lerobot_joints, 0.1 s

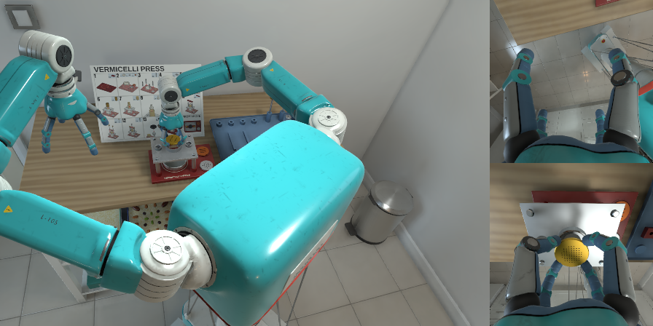R joints 90 35 -92 79 -82 73 46, 515 -120 145, 0 0 -100, -97 -23 0, 47, tips 0 -29 123, 30 0 123, 0 31 123, -30 0 123. L joints 98 57 -60 93 -72 109 -28, 449 207 409, 0 0 -100, 0 -100 0, 126, tips 0 73 123, 73 0 123, 0 -73 123, -73 0 123. Torso joints 486. Base. Camera -186 401 973, 39 -56 -73, -73 -67 12
{"right_j1.pos": 90.1, "right_j2.pos": 35.4, "right_j3.pos": -91.5, "right_j4.pos": 79.0, "right_j5.pos": -81.9, "right_j6.pos": 73.4, "right_j7.pos": 46.4, "right_grip.pos": 37, "right_thumb_x.pos": 0.0, "right_thumb_y.pos": -29.4, "right_thumb_z.pos": 123.0, "right_index_x.pos": 30.3, "right_index_y.pos": 0.0, "right_index_z.pos": 122.8, "right_middle_x.pos": 0.0, "right_middle_y.pos": 30.8, "right_middle_z.pos": 123.0, "right_ring_x.pos": -30.1, "right_ring_y.pos": 0.0, "right_ring_z.pos": 123.0, "left_j1.pos": 97.8, "left_j2.pos": 56.6, "left_j3.pos": -60.0, "left_j4.pos": 92.9, "left_j5.pos": -71.8, "left_j6.pos": 109.0, "left_j7.pos": -27.8, "left_grip.pos": 100, "left_thumb_x.pos": 0.0, "left_thumb_y.pos": 72.7, "left_thumb_z.pos": 123.1, "left_index_x.pos": 72.8, "left_index_y.pos": 0.0, "left_index_z.pos": 123.1, "left_middle_x.pos": 0.0, "left_middle_y.pos": -72.8, "left_middle_z.pos": 123.1, "left_ring_x.pos": -72.8, "left_ring_y.pos": 0.0, "left_ring_z.pos": 123.1, "t1.pos": 485.8, "forward.pos": 0.0, "left.pos": 0.0, "turn_left.pos": 0.0}

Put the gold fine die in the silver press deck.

{"right_j1.pos": 89.7, "right_j2.pos": 35.4, "right_j3.pos": -91.7, "right_j4.pos": 79.2, "right_j5.pos": -82.2, "right_j6.pos": 72.9, "right_j7.pos": 47.9, "right_grip.pos": 26, "right_thumb_x.pos": 0.0, "right_thumb_y.pos": -20.5, "right_thumb_z.pos": 120.1, "right_index_x.pos": 18.1, "right_index_y.pos": 0.0, "right_index_z.pos": 119.1, "right_middle_x.pos": 0.0, "right_middle_y.pos": 16.9, "right_middle_z.pos": 119.0, "right_ring_x.pos": -16.5, "right_ring_y.pos": 0.0, "right_ring_z.pos": 119.1, "left_j1.pos": 97.8, "left_j2.pos": 56.6, "left_j3.pos": -60.0, "left_j4.pos": 92.9, "left_j5.pos": -71.8, "left_j6.pos": 109.0, "left_j7.pos": -27.8, "left_grip.pos": 100, "left_thumb_x.pos": 0.0, "left_thumb_y.pos": 72.7, "left_thumb_z.pos": 123.1, "left_index_x.pos": 72.8, "left_index_y.pos": 0.0, "left_index_z.pos": 123.1, "left_middle_x.pos": 0.0, "left_middle_y.pos": -72.8, "left_middle_z.pos": 123.1, "left_ring_x.pos": -72.8, "left_ring_y.pos": 0.0, "left_ring_z.pos": 123.1, "t1.pos": 485.8, "forward.pos": 0.2, "left.pos": 0.0, "turn_left.pos": 0.0}
